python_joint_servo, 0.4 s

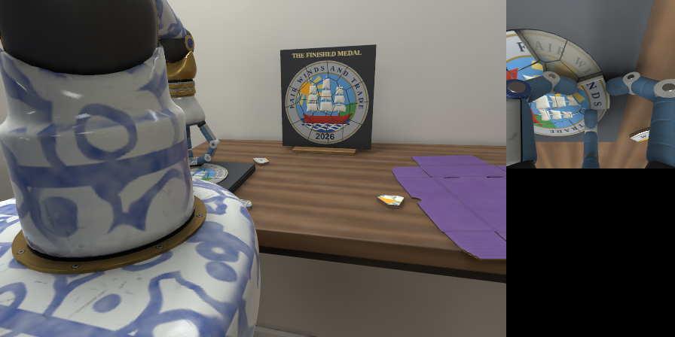R joints -48 46 -36 103 36 44 22, 497 163 27, 0 -2 -100, 87 -49 1, 38, tips 0 -26 132, 24 14 132, -23 14 132. Torso joints 539. Base. Camera -176 -211 246, 90 31 -30, 31 -95 -5
arm.servo_j([-0.838, 0.804, -0.632, 1.797, 0.635, 0.764, 0.392])
arm.gripper.move(0.038)
arm.move_thumb(0.000, -0.026, 0.132)
arm.move_index(0.024, 0.014, 0.132)
arm.move_middle(-0.023, 0.014, 0.132)
torso.move(0.539)
base.move(0.000, 0.000, 0.000)

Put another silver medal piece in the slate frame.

arm.servo_j([-0.826, 0.802, -0.624, 1.804, 0.645, 0.753, 0.378])
arm.gripper.move(0.023)
arm.move_thumb(0.000, -0.019, 0.129)
arm.move_index(0.016, 0.009, 0.128)
arm.move_middle(-0.016, 0.009, 0.128)
